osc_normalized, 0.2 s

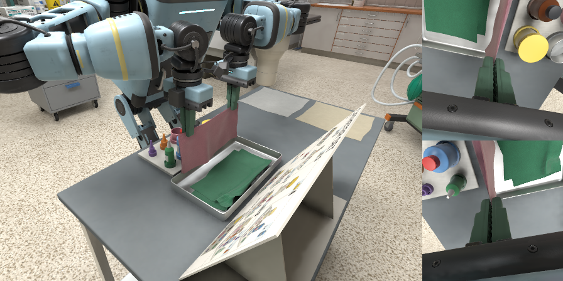R 379 -288 162, 0 -2 -100, 100 0 0, 2. L 380 -98 165, -1 1 -100, -100 1 1, 2. Base. Camera 745 -672 472, -51 67 -54, 78 62 3

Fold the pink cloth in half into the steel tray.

[0.003, -0.001, -0.023, 0.000, 0.000, 0.000, 1.00, 0.003, 0.000, -0.023, 0.000, 0.000, 0.000, 0.99, 0.000, 0.000, 0.000]
